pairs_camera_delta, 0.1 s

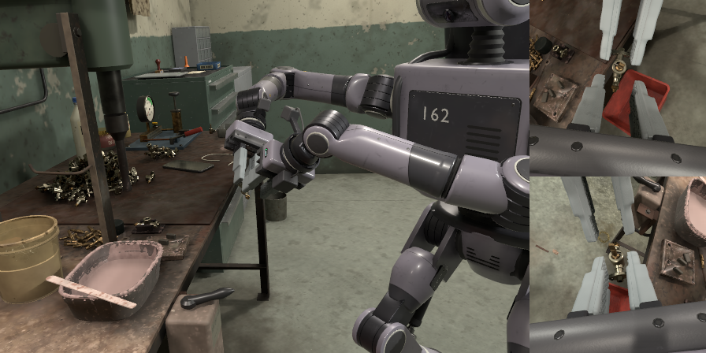R -37 6 896, -4 84 -54, -85 -31 -42, 23. L -16 20 849, -54 42 72, 84 32 44, 30. Camera 386, -5 -95 -31

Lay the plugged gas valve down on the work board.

R: position x=-9 y=+1 z=+7 rotation rx=-1.5 ry=+5.6 rz=-0.4 grip=-23 | L: position x=+20 y=+1 z=-39 rotation rx=+0.1 ry=+0.0 rz=+0.0
